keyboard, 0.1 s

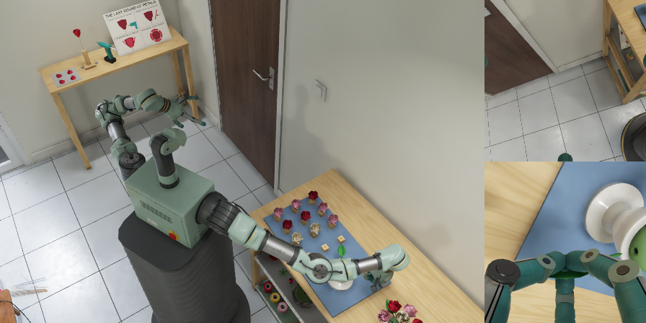R 459 1562 772, -14 98 16, -47 -21 86, 3, tips 0 -8 145, 8 4 146, -10 5 146. L -259 1215 1378, 63 69 36, 60 -13 -79, 142, tips 0 82 147, 71 -41 147, -71 -41 147. Base. Camera 1708, -3 74 67, 100 4 0

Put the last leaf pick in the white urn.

R> a1 w1 x3
